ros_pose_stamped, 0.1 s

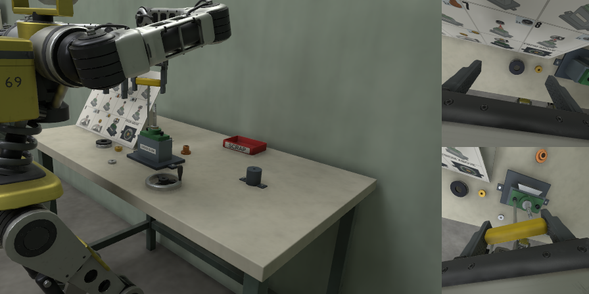R 362 44 232, 0 0 -100, 51 -86 0, 83. L 374 260 185, 0 0 -100, 0 -100 0, 110. Base. Camera -297 -838 388, 72 62 -30, 66 -74 6
right_pose: {position: {x: 0.3621, y: 0.0439, z: 0.2323}, orientation: {x: -0.964, y: -0.266, z: 0.001, w: 0.000}}
right_gripper: {position: 0.0833}
left_pose: {position: {x: 0.3744, y: 0.2600, z: 0.1855}, orientation: {x: 1.000, y: 0.001, z: 0.001, w: 0.002}}
left_gripper: {position: 0.1098}
base: {forward: 0.0000, left: 0.0000, turn_left: 0.000}

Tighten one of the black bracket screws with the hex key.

right_pose: {position: {x: 0.3622, y: 0.0440, z: 0.2326}, orientation: {x: -0.919, y: -0.394, z: 0.001, w: 0.000}}
right_gripper: {position: 0.0735}
left_pose: {position: {x: 0.3742, y: 0.2601, z: 0.1853}, orientation: {x: 1.000, y: 0.001, z: 0.001, w: 0.002}}
left_gripper: {position: 0.1100}
